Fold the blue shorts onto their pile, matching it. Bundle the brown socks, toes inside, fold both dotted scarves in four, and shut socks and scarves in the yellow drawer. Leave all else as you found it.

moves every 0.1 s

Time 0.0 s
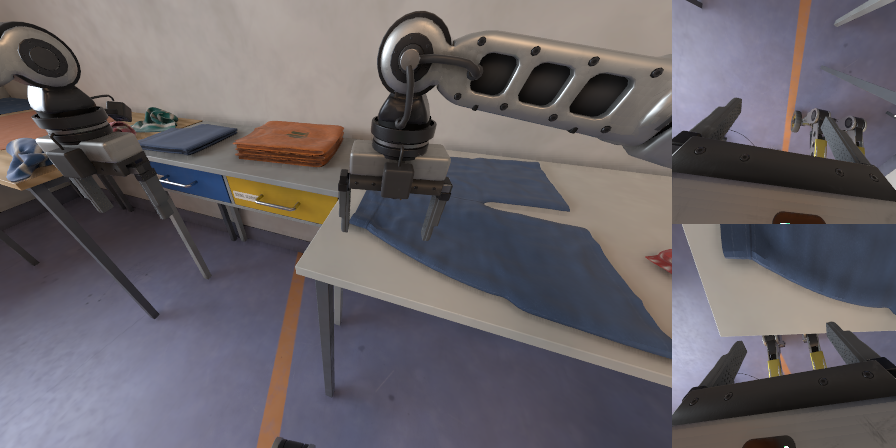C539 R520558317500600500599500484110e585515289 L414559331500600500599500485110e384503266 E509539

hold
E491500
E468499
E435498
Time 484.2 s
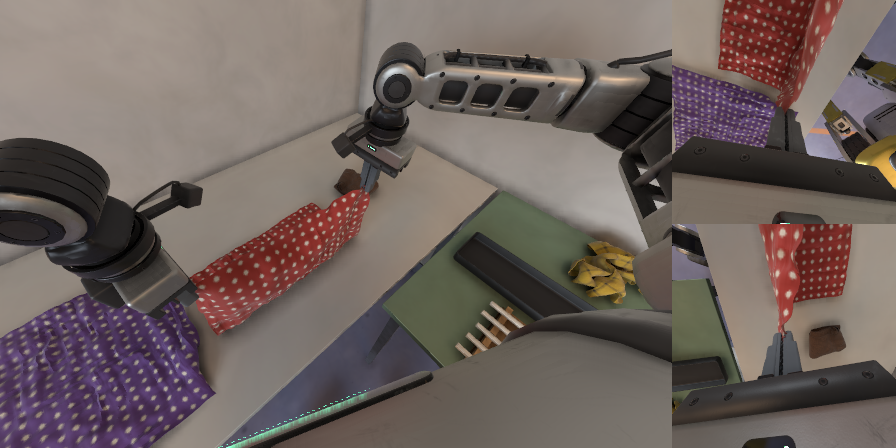C551 R517584342492599510424487563002e591530314 L446584282497600503576504436002e384510253 E483552

R487513510497500498500 L488512508499500498500
R486515512496500497500 L486515510498500498500
R484516513496500496500e473503512 L484516512498500498500
R483516514497500497500e472503511 L484517513498500498500
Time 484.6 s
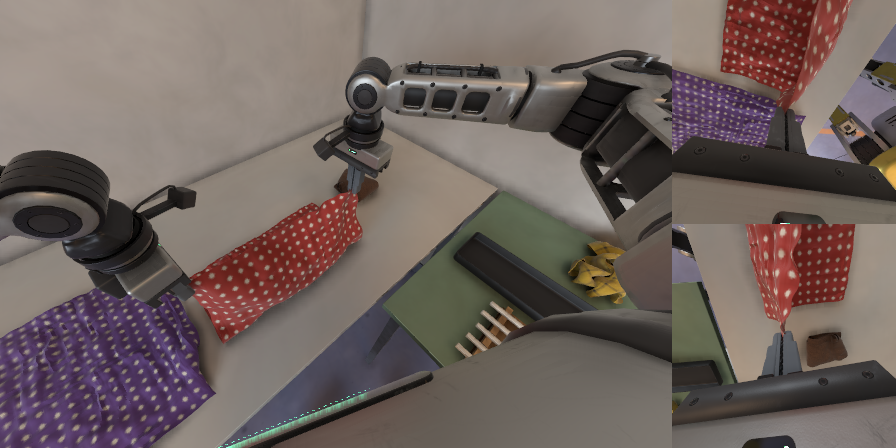C551 R510591347496600505423494564002e581532319 L440591287500600500577500436002e382515250 E483552

R483516515498500498500 L484517513498500499500
R484517515498500498500 L485516513498500499500
R484516514498500499500 L485515513499500498500
R486514512498500499500 L486514512499500498500
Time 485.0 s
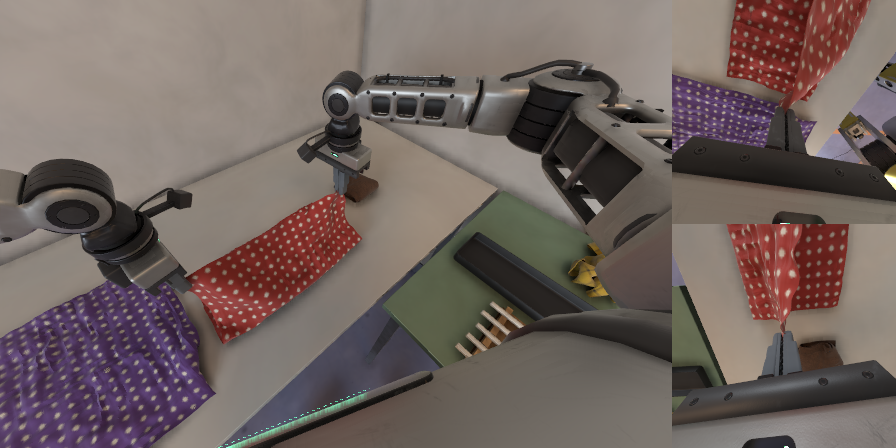C551 R503598353499600501423499564002e570535322 L433598292502600498576497436002e381519249 E483552

R489512511499500499500 L489512510499500499500
R492509509 L492508508
R494506506 L495506505499500500500
R497503502500500500500
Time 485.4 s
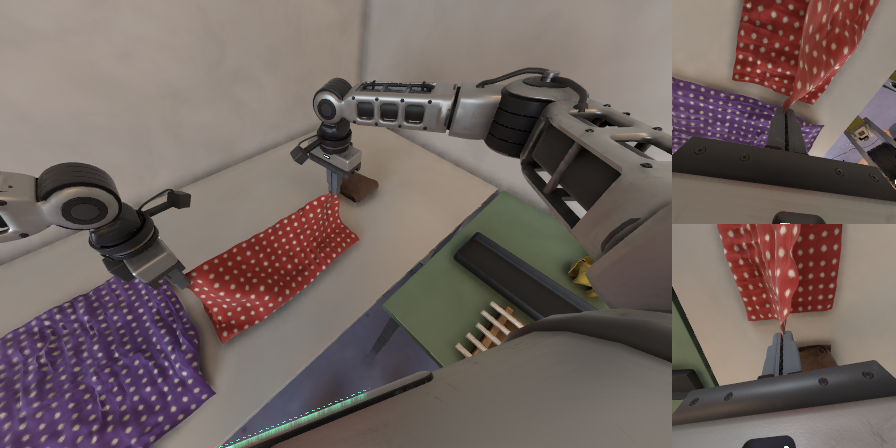C551 R500601356500600500423500564002e564537323 L430601295503600496576495436002e381521250 E483552

hold
L500499500
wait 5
R500499500
Re499501501 Le500500499
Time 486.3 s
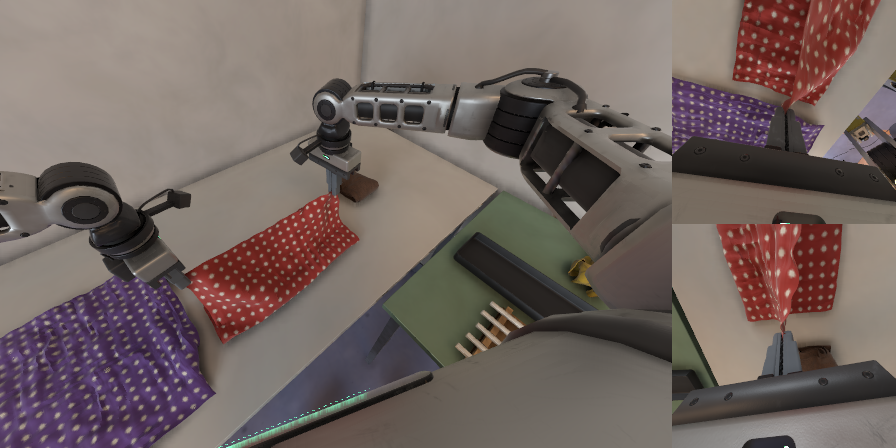C551 R500601356500600500423500564002e564537323 L430601295503600496576495436002e381521250 E483552

Re500503501 L500499500e500503498
R500500500e500506501 Le499506497
Re500508501 Le499508496
Re500509501 Le499510496
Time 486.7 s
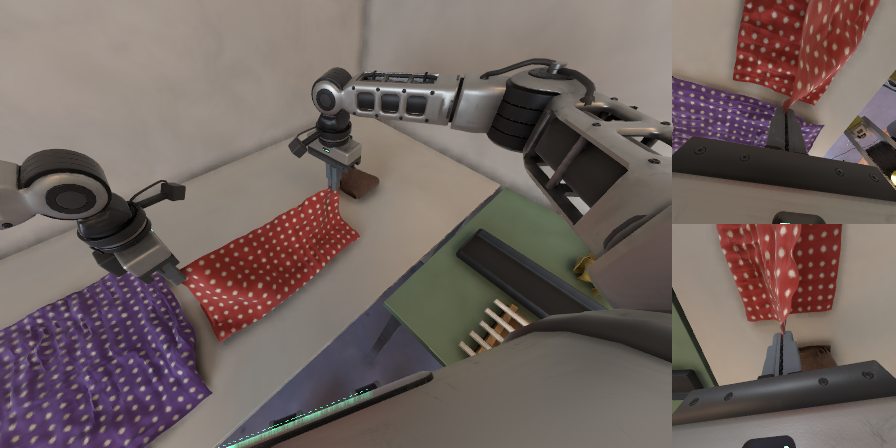C551 R500596356500600500423499564002e564534323 L430596295503600496576495436002e381518249 E483552

Re500510501 Le499511496
Re500509501 Le500510496
Re500510500 Le500512496
Re500511500 Le500513495
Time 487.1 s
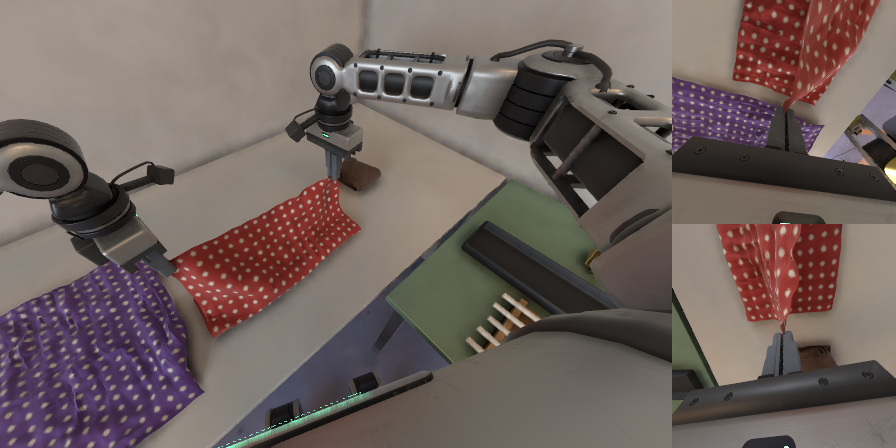C551 R500589356500600500423500564002e564531324 L430589295503600496576495436002e380516247 E483552

Re499512500 Le500513496
Re499512500 Le500513496
Re499511500 Le500513496
Re498511500 Le500513496
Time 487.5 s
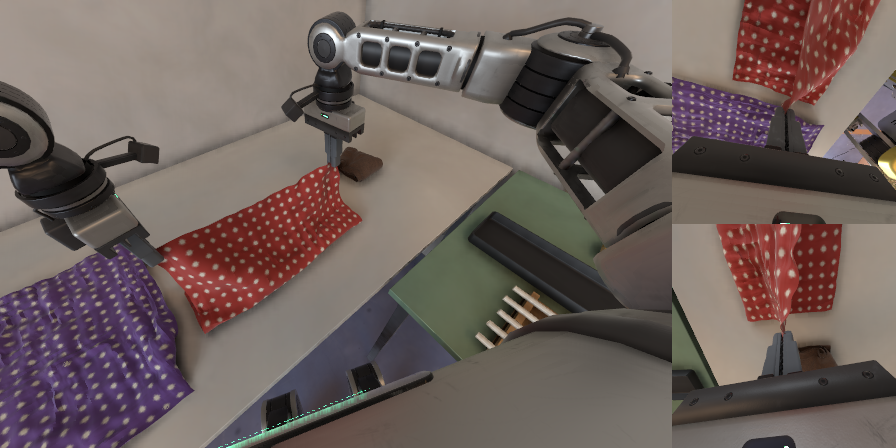C551 R500580356500600500423500564002e565527324 L430580295503600496576495436002e380512245 E483552

Re498510500 Le501512497
Re498509500 Le501511498
Re498508500 L500501500e500509498
R500501500e498506500 Le500507499
